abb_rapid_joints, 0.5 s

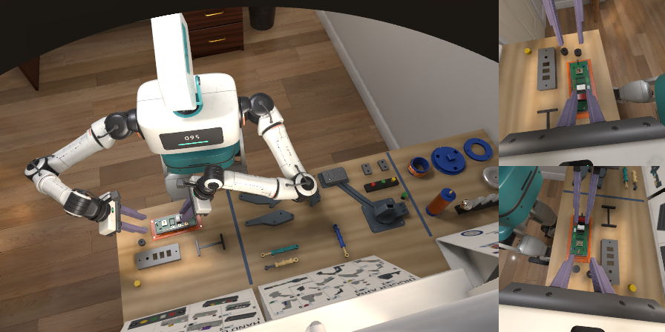R joints 47 68 -30 123 -71 93 -42, 348 -210 852, -3 50 -87, 100 7 0, 39. L joints 72 22 -69 125 -104 81 15, 323 -71 821, 6 -50 -86, -99 -12 0, 21. Torso joints 203. Base. Camera 877 108 2062, -50 5 -86, 13 99 -2
T_ROB_R: MoveAbsJ [47.1,67.6,-29.9,123.1,-71.2,92.6,-41.8], vmax, fine, tool0;
T_ROB_R: g_MoveTo 39.2;
T_ROB_L: MoveAbsJ [71.8,21.9,-69.4,125.1,-104.5,81.4,14.9], vmax, fine, tool0;
T_ROB_L: g_MoveTo 21.2;
Set_torso [203.1];
Set_base [0.0,0.0,0.0];

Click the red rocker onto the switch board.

T_ROB_L: MoveAbsJ [71.7,21.8,-69.8,125.1,-105.1,81.3,15.0], vmax, fine, tool0;
T_ROB_L: g_MoveTo 0.0;
Set_base [-0.1,0.0,0.0];
